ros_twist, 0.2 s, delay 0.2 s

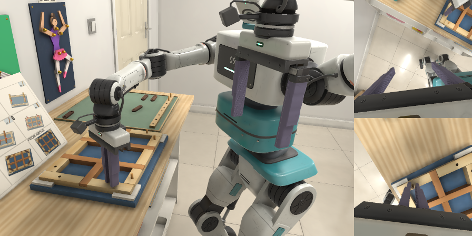R 548 57 56, 0 0 -100, 37 -93 0, 15. L 300 322 313, 0 0 -100, 0 -100 0, 128. Base. Camera 634 703 537, -36 -84 -41, -92 38 3

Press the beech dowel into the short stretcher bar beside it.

right_twist: {linear: {x: -0.005, y: 0.010, z: 0.068}, angular: {x: 0.00, y: 0.00, z: 0.00}}
right_gripper: {position: 0.014}
left_twist: {linear: {x: 0.000, y: 0.000, z: 0.000}, angular: {x: 0.00, y: 0.00, z: 0.00}}
left_gripper: {position: 0.128}
cmd_vel: {linear: {x: 0.000, y: 0.000}, angular: {z: 0.00}}
